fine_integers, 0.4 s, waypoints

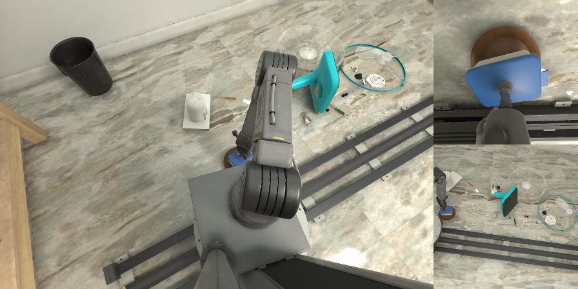R 326 -88 91, 0 0 -100, 38 -93 0, 0. Base. Camera -2 136 1056, 40 -11 -91, -27 -96 0
32628,-8771,9079,-30824,-6066,25,0,0,0,0

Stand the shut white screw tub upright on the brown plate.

32779,-8708,5871,-30824,-6065,31,0,6,-10,0
